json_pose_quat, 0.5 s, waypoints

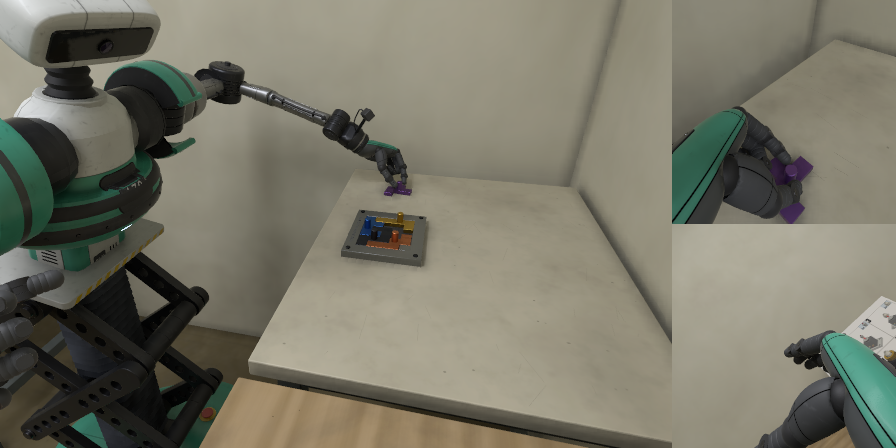R 383 -406 295, 73 67 16, 57 -72 40, 96, tips 15 -12 123, 21 106 124, 4 106 125, -13 107 122, -28 104 102. L 549 490 31, 51 -37 -78, -59 -81 -1, 10, tips 15 -28 124, 15 -63 126, 7 -43 74, -10 -40 66, -21 -39 59. Base. Camera 640 -580 475, -21 85 -48, 97 24 0
{"right": {"position": [0.383, -0.406, 0.295], "rotation": [0.123, -0.543, -0.357, -0.751], "gripper": 0.096, "thumb": [0.015, -0.012, 0.123], "index": [0.021, 0.106, 0.124], "middle": [0.004, 0.106, 0.125], "ring": [-0.013, 0.107, 0.122], "little": [-0.028, 0.104, 0.102]}, "left": {"position": [0.549, 0.490, 0.031], "rotation": [0.100, 0.897, -0.295, 0.315], "gripper": 0.010, "thumb": [0.015, -0.028, 0.124], "index": [0.015, -0.063, 0.126], "middle": [0.007, -0.043, 0.074], "ring": [-0.010, -0.040, 0.066], "little": [-0.021, -0.039, 0.059]}, "base": [0.000, 0.000, 0.000]}

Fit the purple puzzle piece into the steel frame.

{"left": {"position": [0.549, 0.490, 0.029], "gripper": 0.000, "thumb": [0.016, -0.042, 0.122], "index": [0.018, -0.047, 0.122], "middle": [0.007, -0.043, 0.071], "ring": [-0.010, -0.040, 0.063], "little": [-0.021, -0.039, 0.057]}}
